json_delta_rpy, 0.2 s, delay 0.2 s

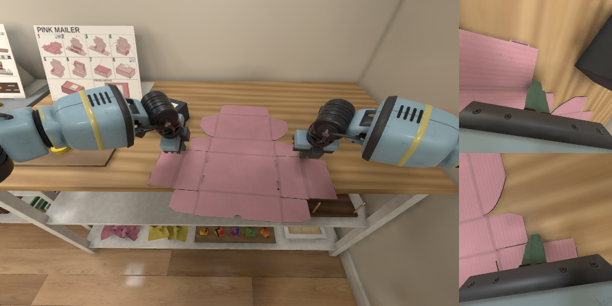R 616 -244 15, 34 -3 -94, -10 -100 0, 0. L 652 163 14, 34 -2 -94, 94 -7 34, 0. Base. Head 0 47. Camera 201 0 469, 68 0 -73, 0 -100 0

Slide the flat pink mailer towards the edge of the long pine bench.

{"right": {"position": {"x": -3.7, "y": 3.9, "z": 0.0}, "rotation": {"roll": -0.2, "pitch": -0.1, "yaw": 2.6}}, "left": {"position": {"x": -16.0, "y": 0.6, "z": -0.1}, "rotation": {"roll": -0.1, "pitch": -0.5, "yaw": 1.7}}}
